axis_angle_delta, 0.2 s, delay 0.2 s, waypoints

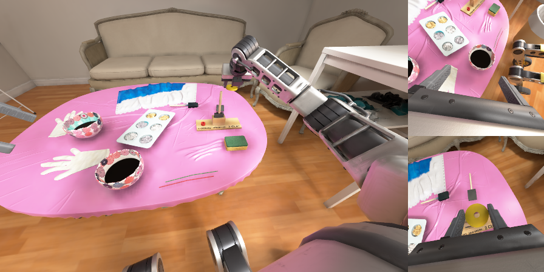R 642 -354 669, 62 -25 -74, -38 -93 0, 51. L 494 294 708, 7 -64 -77, -99 -11 0, 110. Base. Head -20 42. Camera 118 -29 911, 69 -25 -67, -34 -94 0

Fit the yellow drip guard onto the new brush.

right position: 0.2 4.9 0.0; rotation: -0.01 0.00 1.00 15.5; gripper: 4.7
base: 0.0 0.0 0.0
